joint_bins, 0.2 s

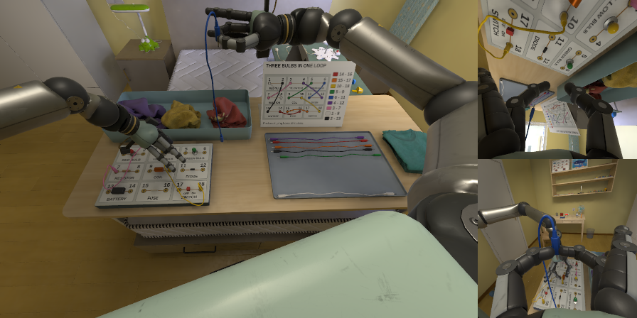R joints 76 61 -63 97 -21 52 171, 586 -126 505, 6 100 0, 100 -6 0, 5, tips 0 -13 129, 23 91 139, 0 9 130, -23 88 141. L joints 97 36 -107 92 -48 16 -19, 606 70 176, 10 -49 -86, 98 19 0, 23, tips 0 21 145, 23 -101 130, 0 -20 147, -23 -100 131. Torso joints 769. Base. Head -19 54. Camera 124 -25 685, 55 -19 -81, -32 -95 0

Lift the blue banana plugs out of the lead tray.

125 95 150 106 93 114 109 0 128 128 128 128 128 128 128 128 128 128 128 128 128 128 128 129 128 127 128 47 128 128 128 128 128 128 128 128 128 128 128 128 129 128 128 128 128 128
